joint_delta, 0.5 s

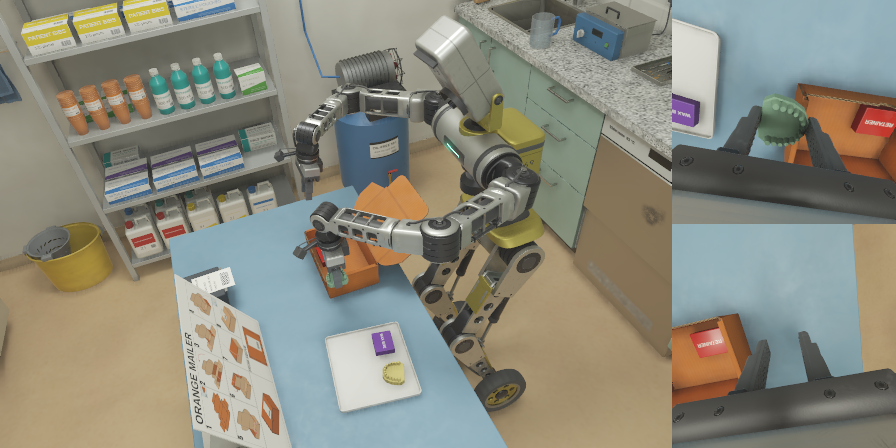R joints 89 44 -80 96 83 -93 -129, 506 -205 142, 17 0 -99, 0 -100 0, 35. L joints 99 27 -100 77 -81 85 45, 525 138 111, 0 0 -100, -7 -100 0, 53. Torso joints 398. Base. Camera 708 1111 1165, -16 -73 -66, -95 30 -11

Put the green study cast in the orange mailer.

R500500500501499500501500 L494401500506507484645497 B500500500
